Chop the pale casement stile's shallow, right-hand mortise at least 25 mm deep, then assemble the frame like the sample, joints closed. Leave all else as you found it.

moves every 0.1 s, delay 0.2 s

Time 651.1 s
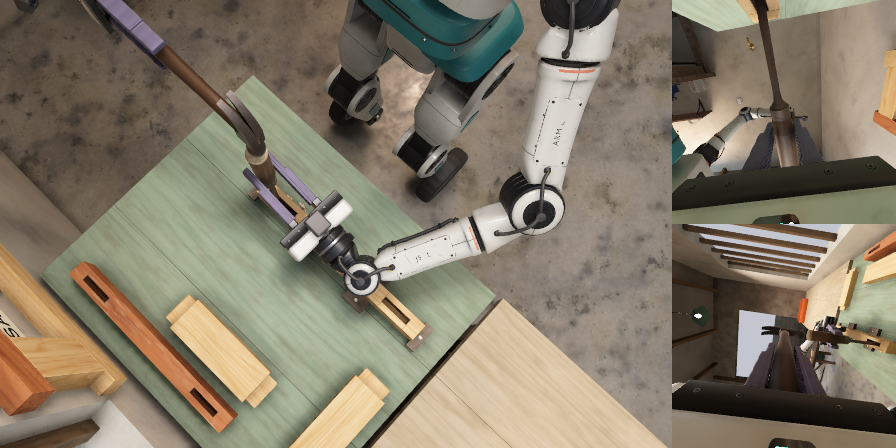C577 R439685351572500431500600500034e424689465 L466733325431484571428500430034e579720303

hold
hold
R510466499481500481500
R515443498470500469500
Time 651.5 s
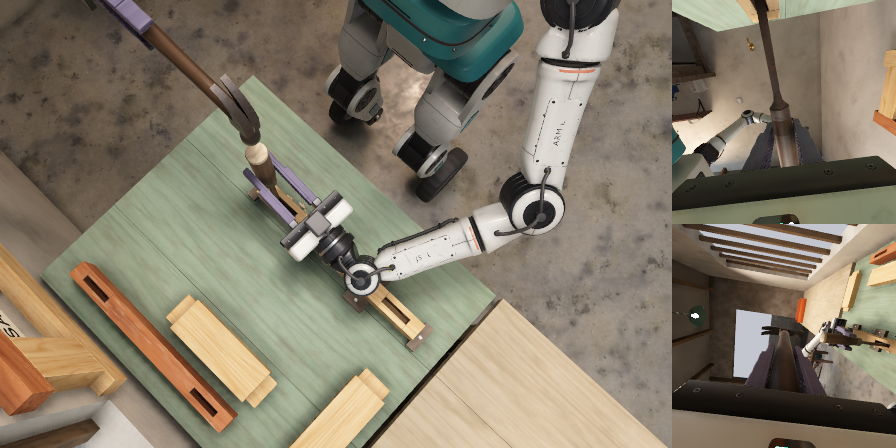C577 R439675351572504431497600502034e422683464 L466733325431484571428499430034e579720303

R507472501
R497526501501499501500
R488595502519500521500
R483635505528500529500e499493502
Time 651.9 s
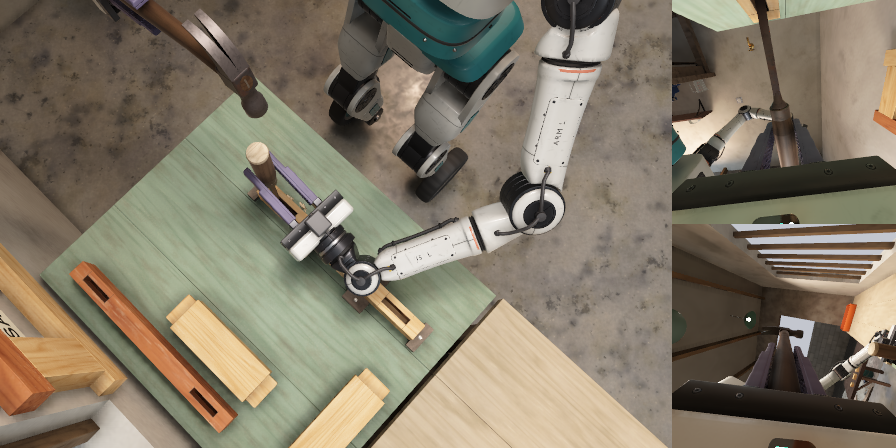C577 R443665350569469434522595478034e424692464 L467733325431484571428499430034e579720304

R490578505515500514500e499497500
R501501501500500498500e501500503
R507466497497500495500e500495505
R509446496493500492500e499494503
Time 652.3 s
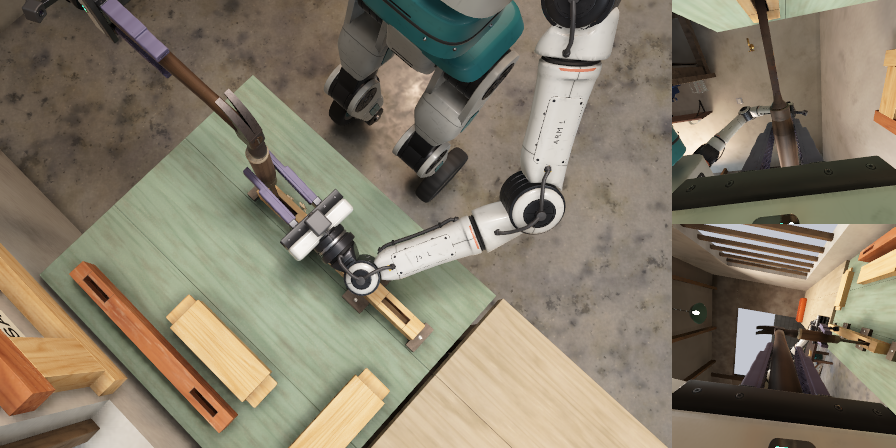C577 R438697352572497431501600497036e424691464 L466733325431484571428499430034e579720304

R510414496484500484500e500498500
R510407498481500480500e500504495
R505451500e500505495
R497518501502499502500e500502499
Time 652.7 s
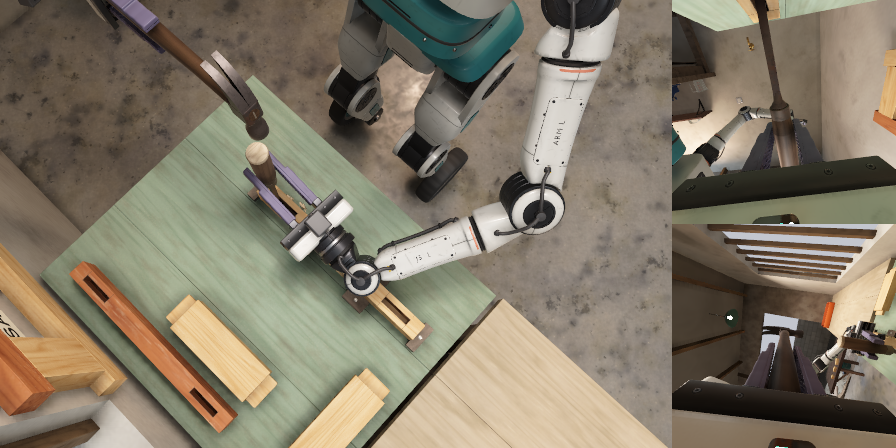C577 R442669350569474433518597481034e424690465 L467733325431484571428499430034e579720304

R487597501520500520500e500498503
R482636504528501529500
R489578504515500514500
R501499500500500498500
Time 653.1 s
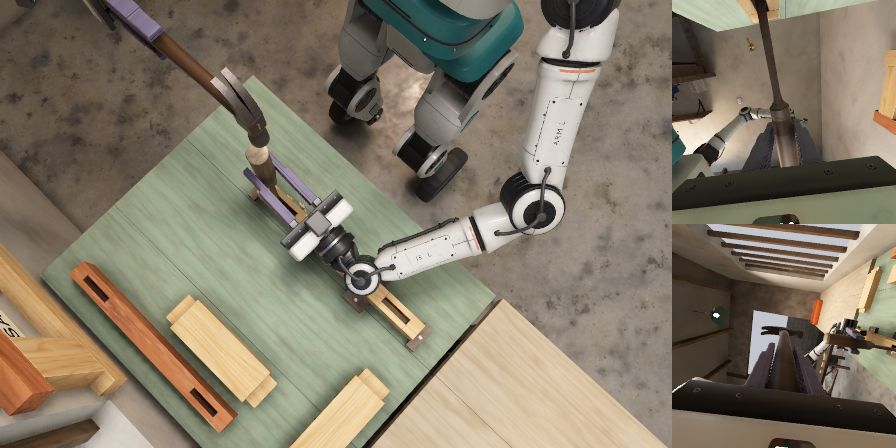C577 R438695351572502431497600500036e424690465 L466733325431484571428499430035e579720303

R503450496501501499500
R503425496502500501500
R502439499
R500478499
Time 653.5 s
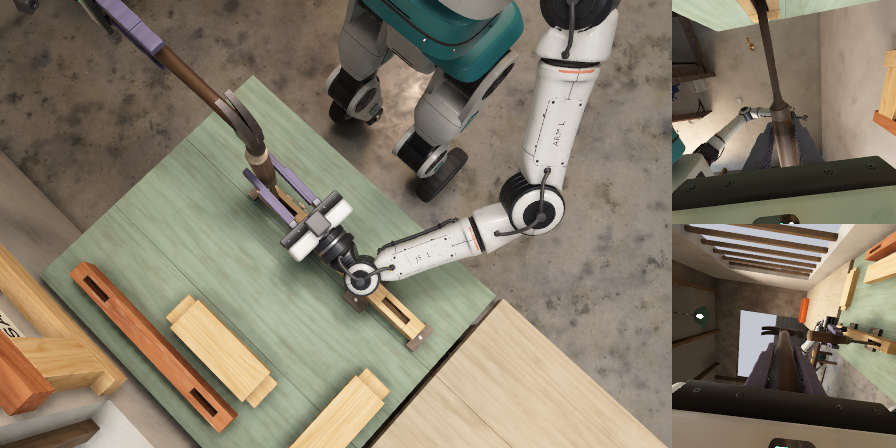C577 R438685351572499431501600499034e424690465 L466733325431484571428500430034e579720303

R498496499
L501507500
R503491499494500493500
R510466497482500482500 L501506500
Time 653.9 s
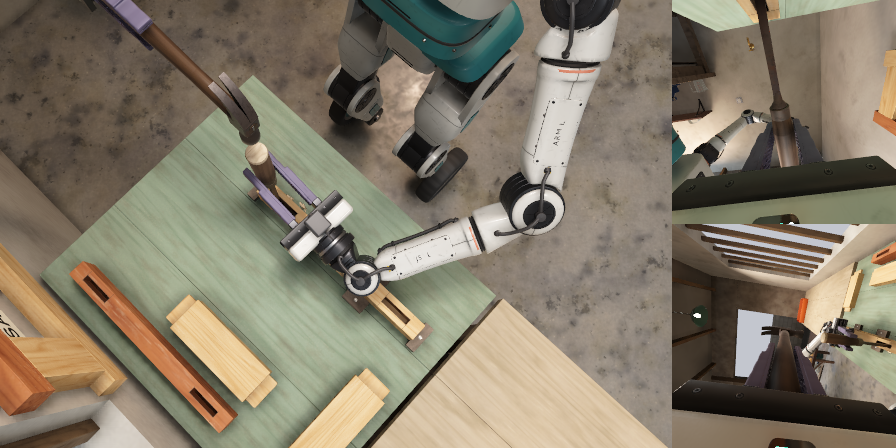C577 R438675351572502431498600501034e422684464 L466733325431484571428499430034e579720303

R514447497473500472500
R507473500
R498525502501499501500
R488596503520500521500e498488506
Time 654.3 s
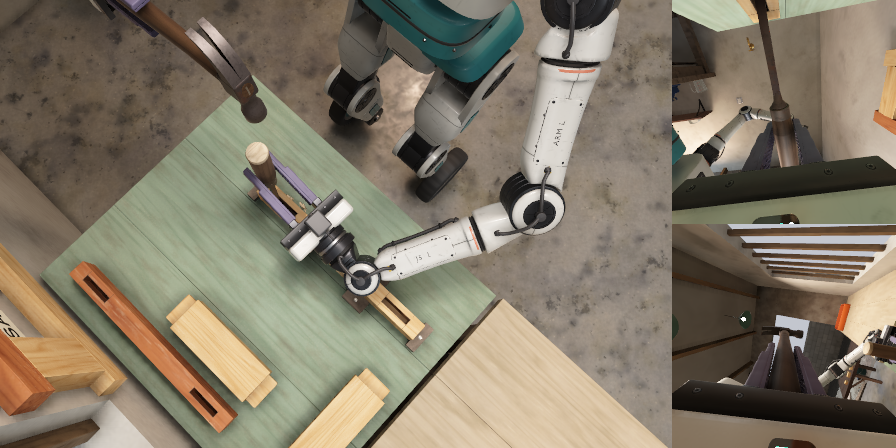C577 R443661350568466435524594476034e424691464 L467733325431484571428499430034e579720303

R482635505528500529500e499490504
R489577505515500515500e500499500
R502502500500500498500e501502502
R507466497499500497500e499492506
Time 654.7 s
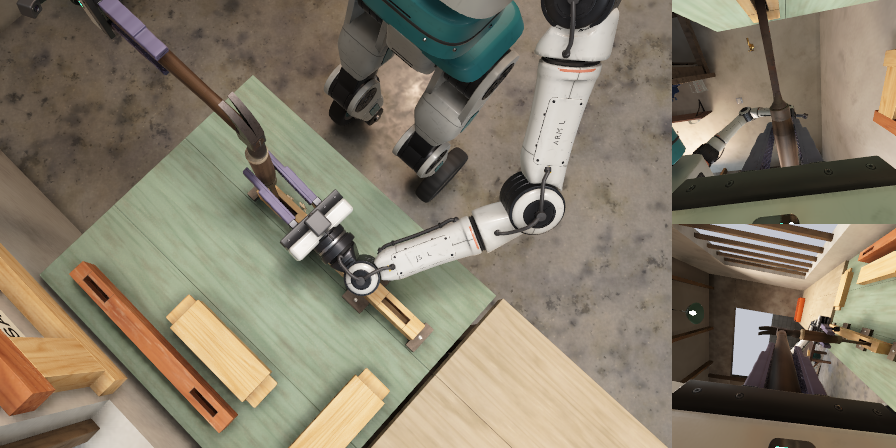C577 R437697352573499432499600498036e424689464 L467733325431484571428499430034e579720304

R510443496494500493500e499493504
R511415496486500486500e500498501
R510408497481500481500
R504451499489500489500
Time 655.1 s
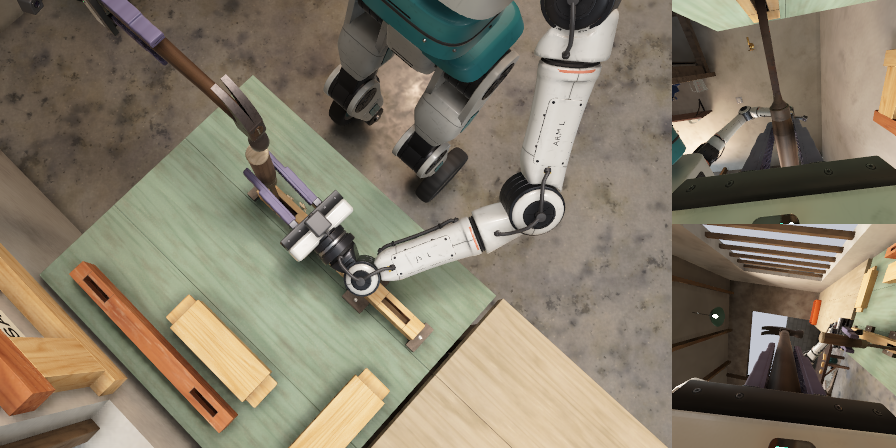C577 R441681350571485431510599490034e424690465 L467733325431483571428499430034e579720303

R497518501502500503500
R487597502519500520500
R481636505527500528500
R489578505515500514500
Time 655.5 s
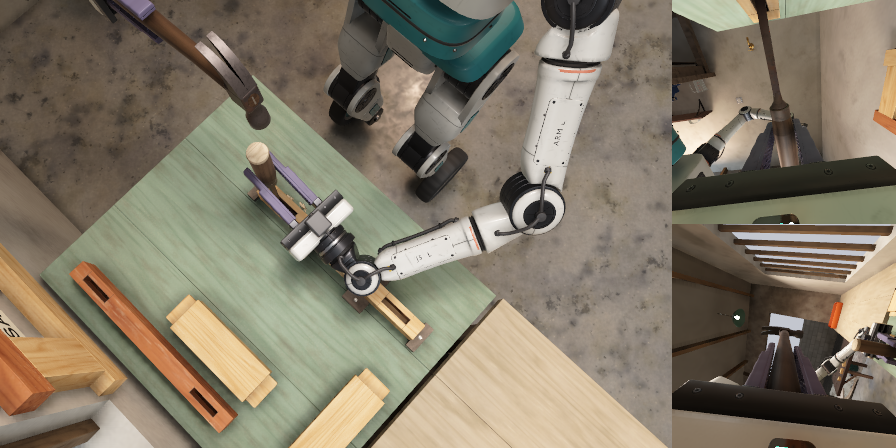C577 R440681350572490431506599492034e424690465 L467733325431484571428499430034e579720304

R501499501502500499500
R504450496502500499500e496480504 L501507499
R503427496502500500500
R502439499
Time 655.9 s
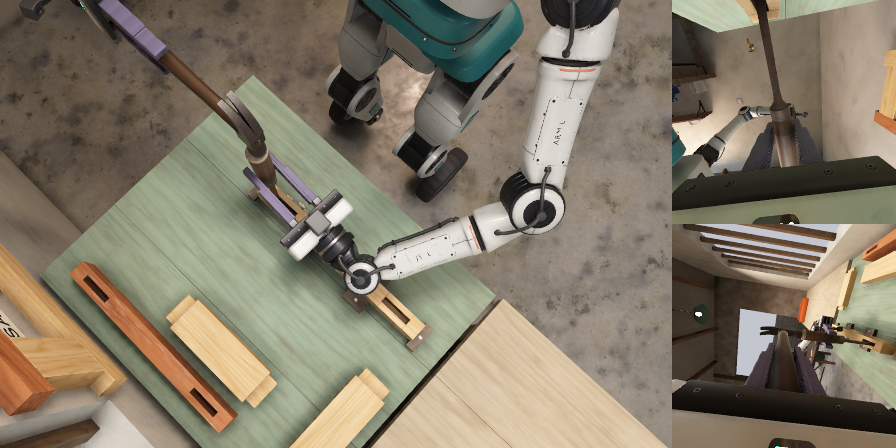C577 R438693351572499431501600499034e424692464 L466733325431484571428499430034e579720303

R500478500 L501506500
hold
hold
R511465498481500482500 L501507500
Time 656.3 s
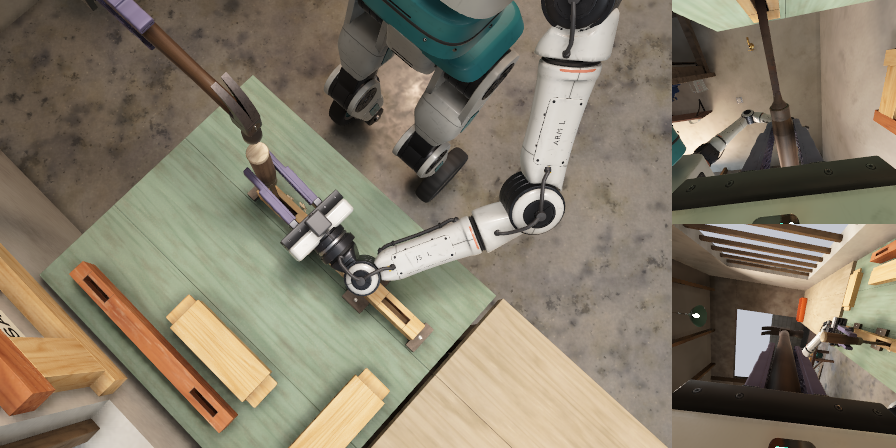C577 R438675351572503431498600503034e422683464 L466733325431484571428499430034e579720304

R516443497470500470500
R507472500481500480500
R497526501502500501500
R488595502520500521500
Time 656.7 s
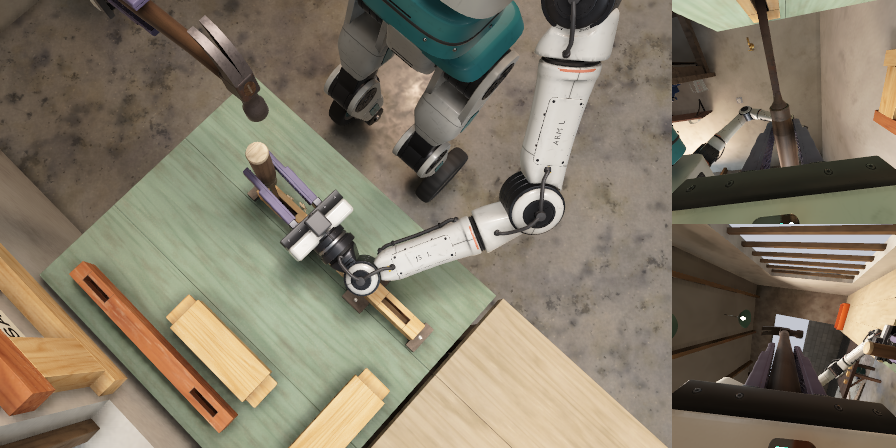C577 R443661350568466435524594476034e424691464 L467733325431484571428499430034e579720304

R483635505527500528500e499494502
R489579505514500513500e499497500
R501501501500501498500e501500504
R507465497497501495500e500495506
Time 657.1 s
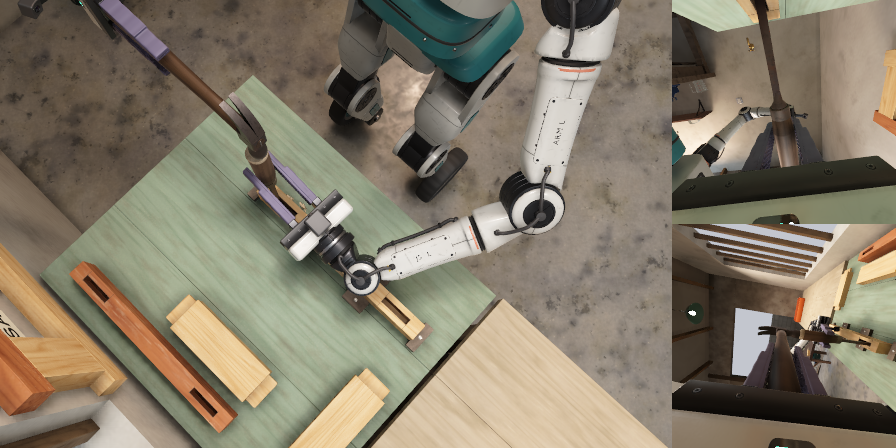C577 R438697352573500431498600499039e424690464 L466733325431484571428499430035e579720304

R509445496493500492500e499494503
R510414496484500484500e499499498
R510407497480500480500e500505494 L502506500
R504451500488499489500e500504495
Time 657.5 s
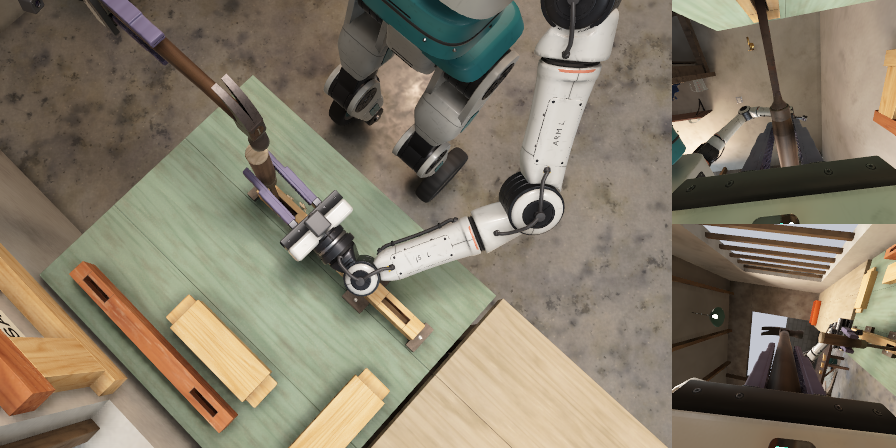C577 R441675350570479432515598485034e424690465 L466733325431483571428499430034e579720304

R497518501503499502500e500501499 L501506499
R488597501520500519500e501498505
R482637505527501528500e500499501
R489579505515500515500e500501499
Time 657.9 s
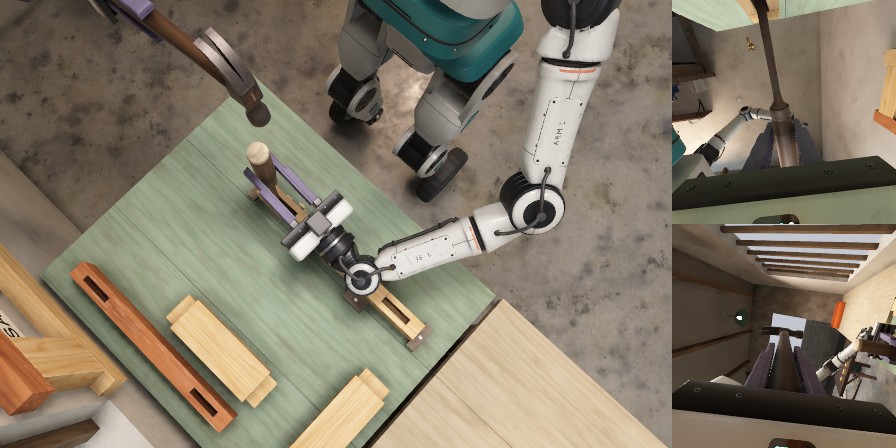C577 R441673350571479433514598485034e424690464 L467733325431484571428499430034e579720304

R501499500503500501500e500499501
R504449496503501501500
R502425495503500501500
R501439499
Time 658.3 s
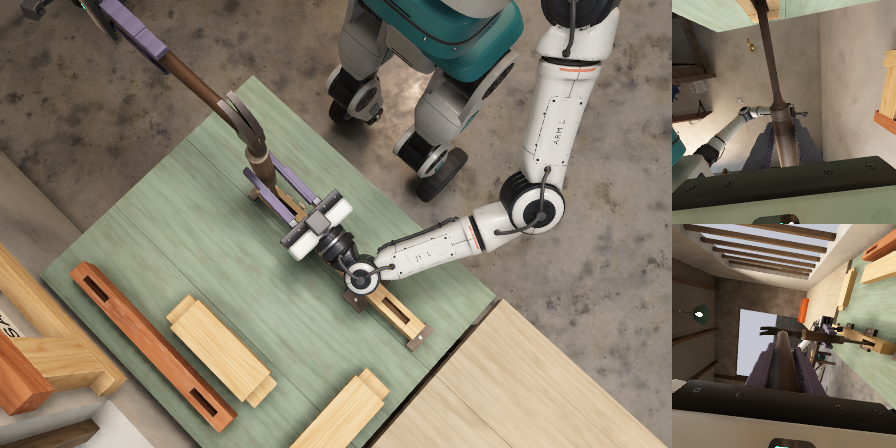C577 R438694351572499431501600499034e424691464 L466733325431484571428499430034e579720304

R501478500
hold
R500496499496500496500
R500496499495500495500
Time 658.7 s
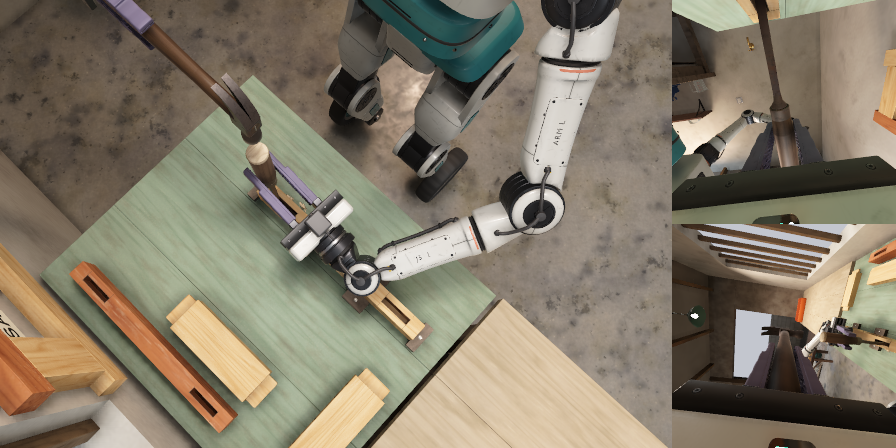C577 R438675351572504431497600503034e422683464 L467733325431484571428499430034e579720304

hold
hold
R509467498482500482500
R515445498470500470500
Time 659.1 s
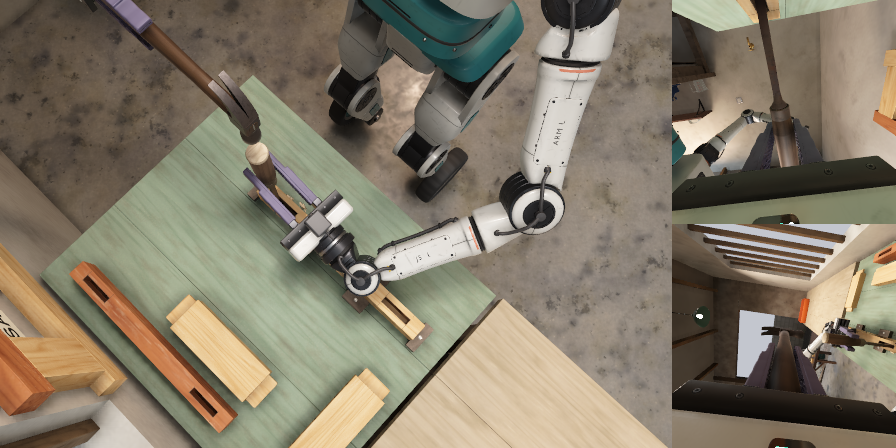C577 R438675350572501431499600501034e423684464 L467733325431484571428499430034e579720304

R507472501
R497526502502500501500
R488595502520500521500e498489506
R484635505528500529500e498491502
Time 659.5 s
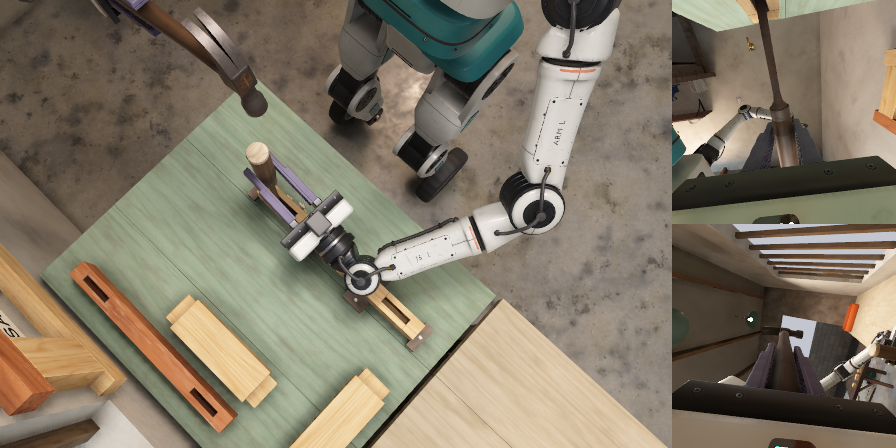C577 R442665350568468435523595477034e425693463 L467733325431483571428499430034e579720304

R490577505515500514500e500500500
R501500501499500497500e501502502
R506466497496501495500e500495506
R509445496493500492500e500496504
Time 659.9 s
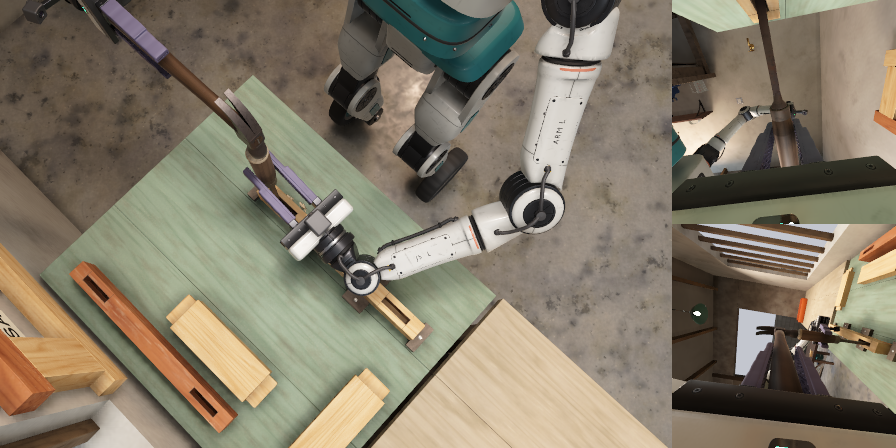C577 R437697352572496431502600497036e424692464 L466733325431484571428499430034e579720304

R510414497484500484500e500499500
R510407498480500479500e500504495
R504451499488500488500e500504495
R497518501503499503500e500501499
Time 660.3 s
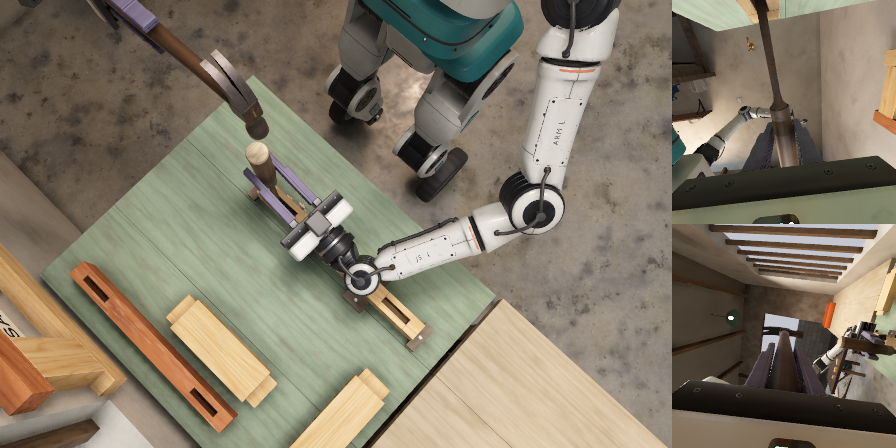C577 R441670350569473433519596481034e424691465 L467733325431483571428499430034e579720304

R488597501520500520500e500498503
R483636505527500528500e500500500
R490579505515500514500e500502499
R501498500501500499500e500499501
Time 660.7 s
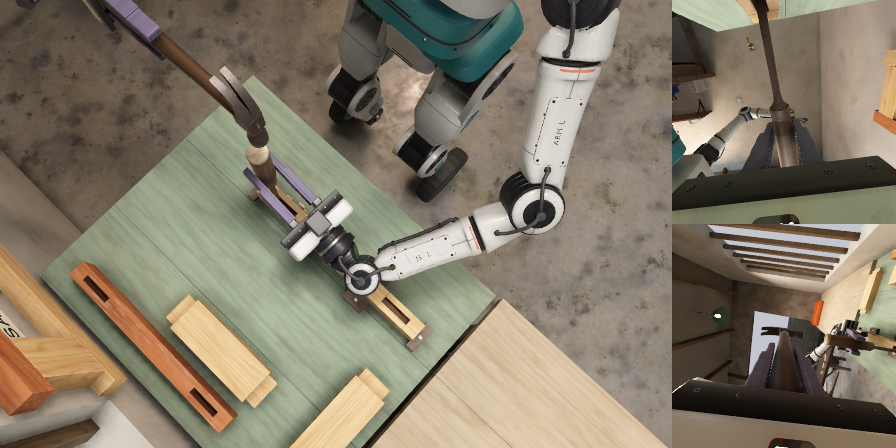C577 R439691351572497431501600498034e424690465 L467733325431484571428499430034e579720304

R503450496502500499500e497483505
R502423495502500501500e493473500
R501438498499500500500e495479499
R501478500e499494500
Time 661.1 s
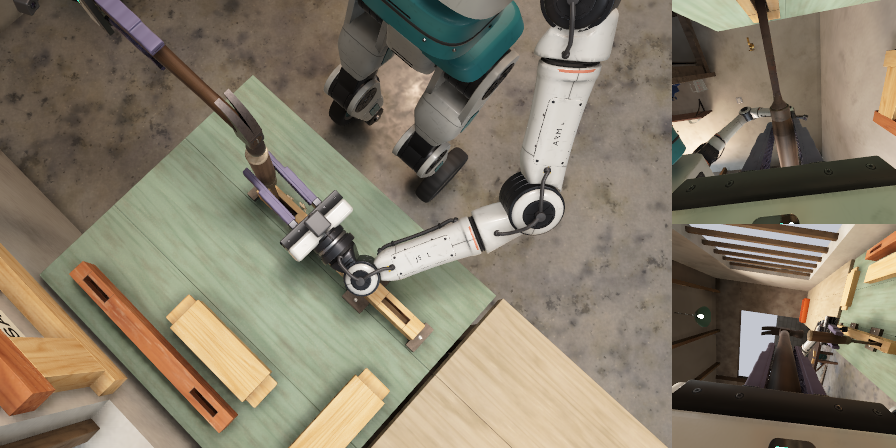C577 R438685351572498431502600499034e424689464 L466733325431484571428500430034e579720304

Re500502499
hold
hold
hold
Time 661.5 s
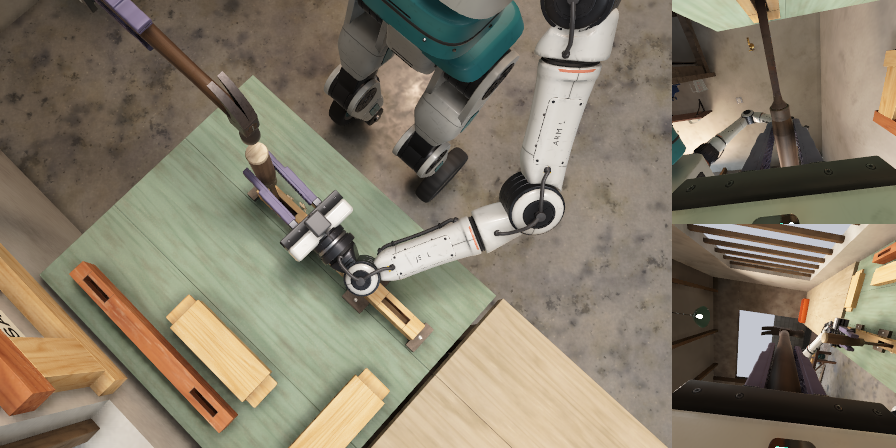C577 R438675351572501431499600501034e422683464 L467733325431484571428499430034e579720304

R509467498482500482500
R516444499470500471500
R508472501481500481500
R497526501502500501500
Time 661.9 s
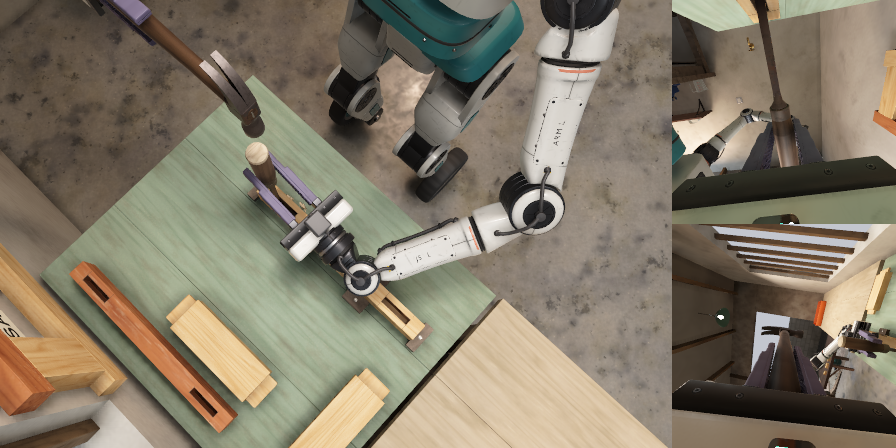C577 R441666350570477433515597484034e423686464 L467733325431484571428499430034e579720304

R488595502520500520500
R484635505528500528500
R490578505515500514500
R501500501500500498500
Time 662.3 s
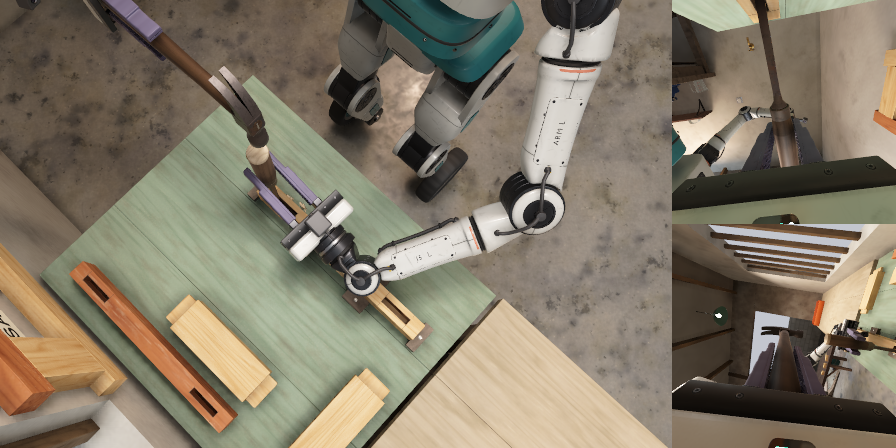C577 R438695351572500431499600499035e424691464 L466733325431484571428499430035e579720304

R507465497497501495500
R509444496493500492500
R510414497484500484500
R509407497480500480500e499499496 L501505500
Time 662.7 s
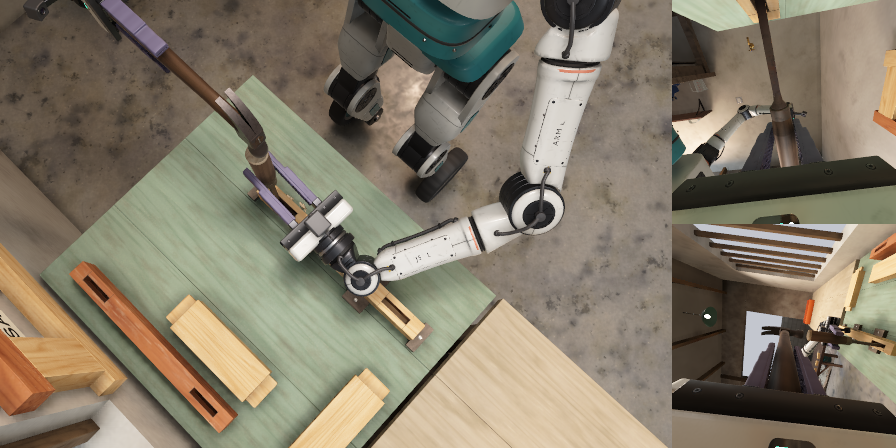C577 R439689351571491431507600494034e425693465 L466733325431483571428500430034e579720304

R504452499e499498497
R498518501502499503500e500499501
R488598502520500520500e500497504
R482636505528501528500e500499501
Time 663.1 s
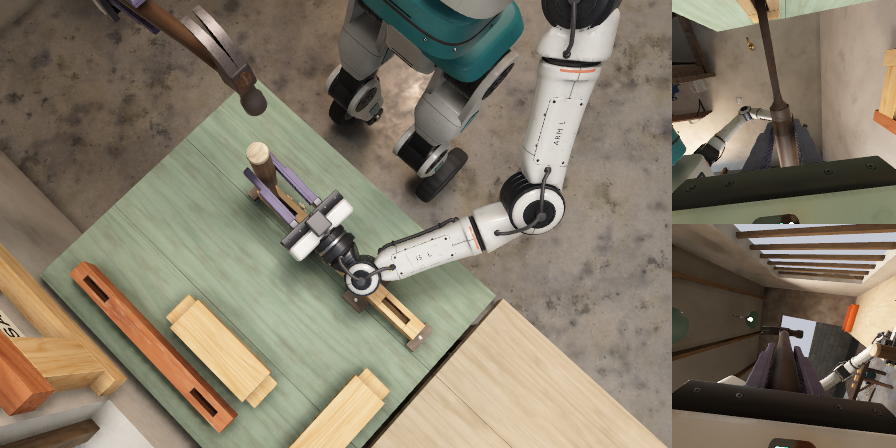C577 R443664350568467435523595477034e424691464 L467733325431483571428499430034e579720304

R490579504515500514500e501503500
R501498500502500501500e500500501
R504450496505501503500 L501506499
R503422495504500503500
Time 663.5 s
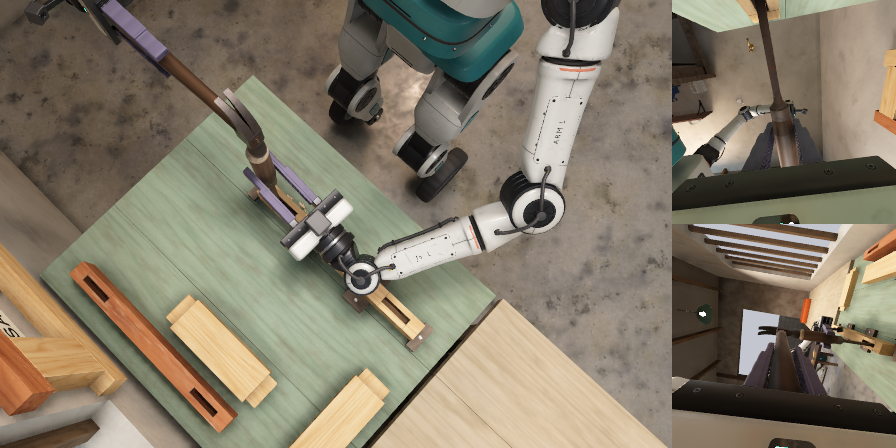C577 R438696352572495431503600496034e425692464 L466733325431484571428499430034e579720303

R501440498
R500478499499500499500
R499496499
R499494500496500496500
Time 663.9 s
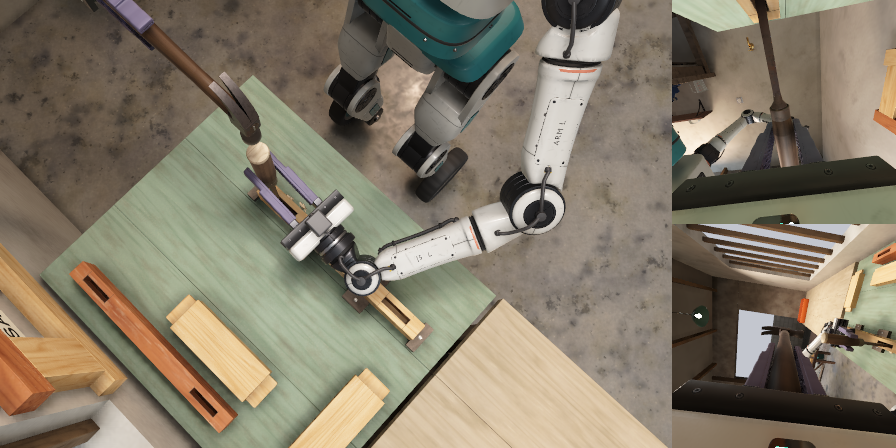C577 R439676351572503431498600502034e423684464 L467733325431483571428499430034e579720304

R500496500
R502492499494500494500
R510467498482500482500
R515448500472499472500
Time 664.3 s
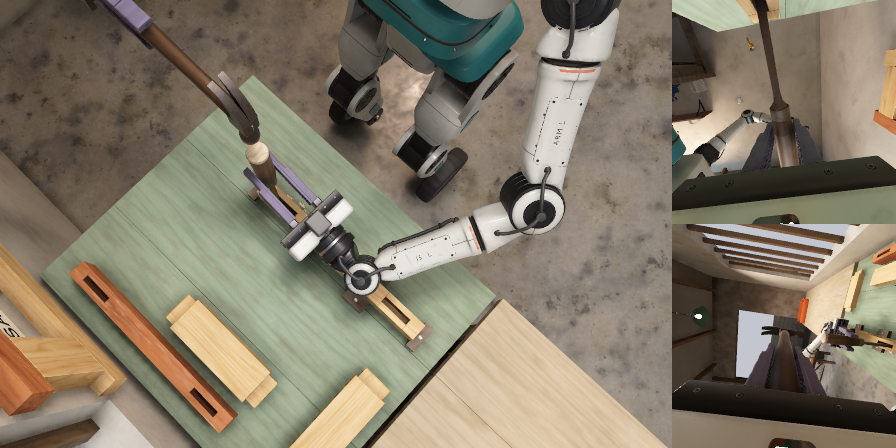C577 R438675351572501431499600501034e423684464 L467733325431484571428499430034e579720304

R508475501
R498525501501499501500 L501505499
R488595502520500521500
R483635505528501528500e498492502 L501506500
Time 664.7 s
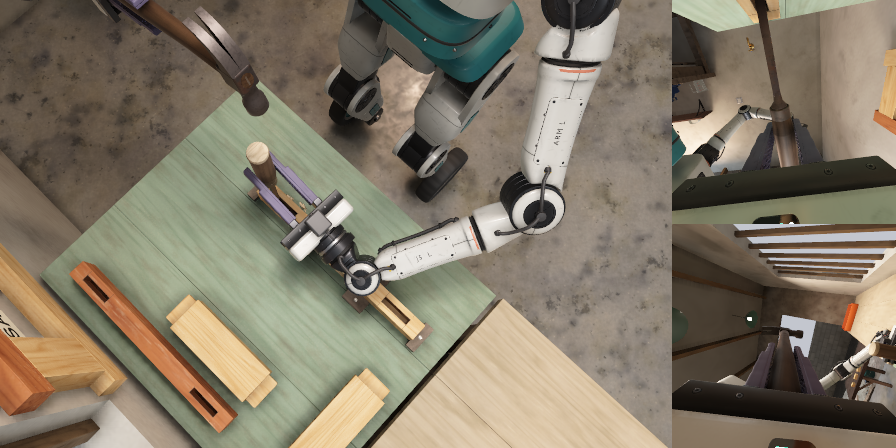C577 R443665350569468435523595477034e425693464 L467733325431484571428499430034e579720304

R490577505515500514500e499495501
R501501501500500498500e501500503
R507466497497501495500e500496505
R509445496493500492500e500496504
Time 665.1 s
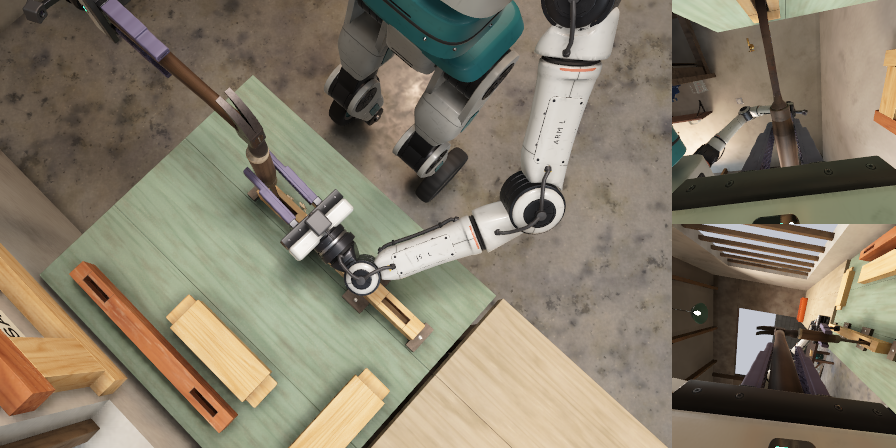C577 R438697352573497431502600497036e424692464 L467733325431484571428499430034e579720304

R510414497483500484500 L501506500
R509407498480500479500
R504451499489500488500
R497518501503499503500
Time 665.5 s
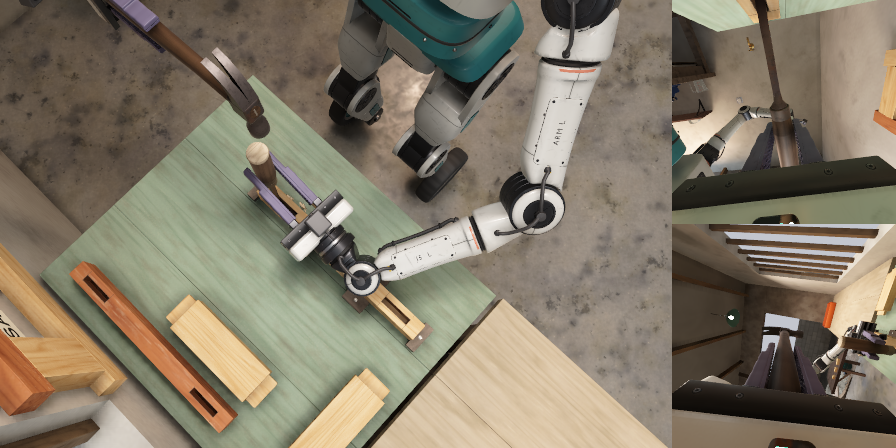C577 R442670351569473433519596480034e425692465 L467733325431484571428499430034e579720304

R488598501519500520500
R482636504527500528500
R490579504515500514500
R501498500501500499500
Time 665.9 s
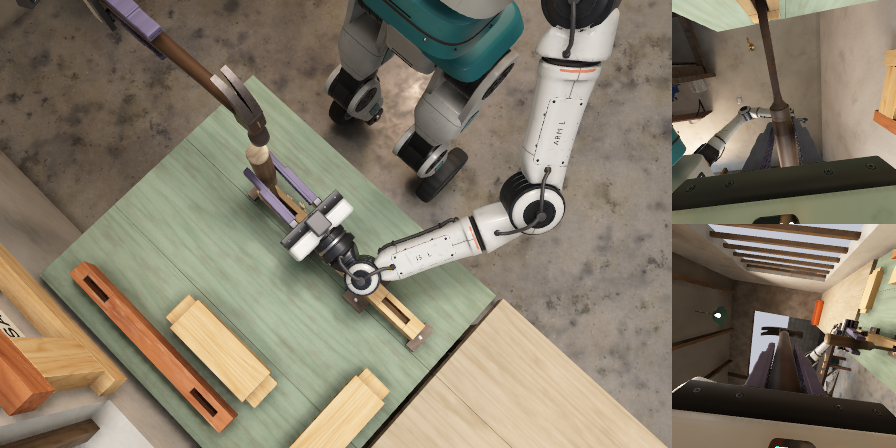C577 R438695352573500431499600499035e424692464 L466733325431484571428499430035e579720304

R504449496502501500500e494476505
R502423495503500501500e491465502
R501438498500500500500e494477498
R501478500e498493498
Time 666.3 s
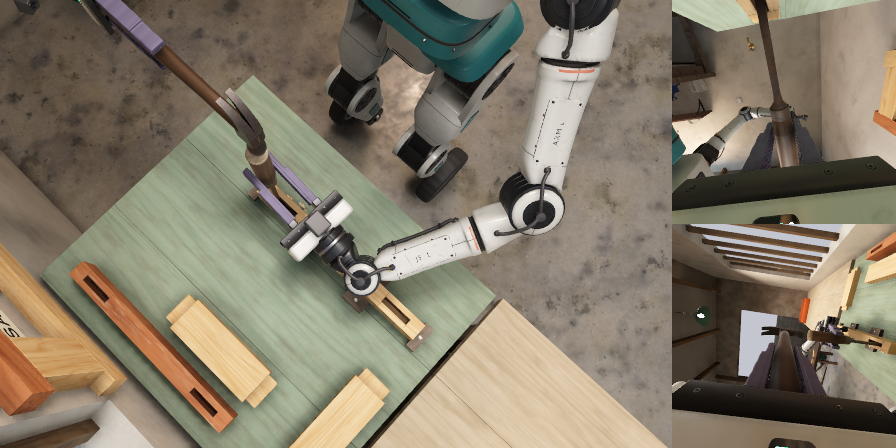C577 R438685351572498431501600499034e424690465 L466733325431484571428500430034e579720303

Re500501499
hold
hold
R509466497482500482500
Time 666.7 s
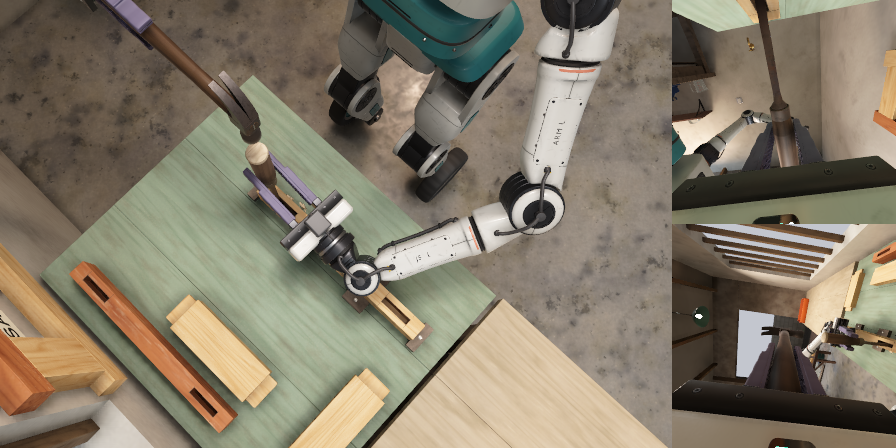C577 R438675351572501431499600501034e422683464 L467733325431484571428499430034e579720304

R515444497470500470500
R508472500
R498526501502500501500
R488595502520500521500
